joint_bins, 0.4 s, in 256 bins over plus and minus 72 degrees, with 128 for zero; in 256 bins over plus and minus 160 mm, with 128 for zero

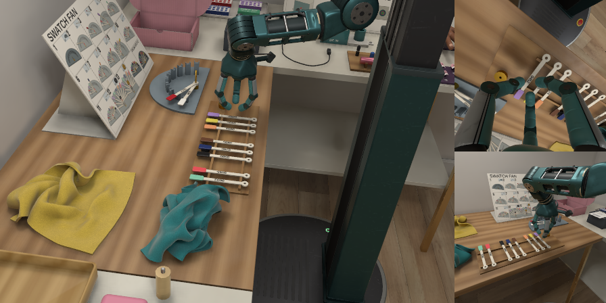R joints -19 -15 100 -39 -95 -75, 278 -8 60, 1 -1 -100, -7 100 -1, 23, tips 0 -20 153, 17 10 153, -17 10 152. Torso joints 834. Base. Camera 196 1151 766, 6 -80 -60, -99 -13 7

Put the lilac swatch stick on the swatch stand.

125 128 123 130 127 136 39 128 128 128 128 128 128 128 128 128 128 128 128 128
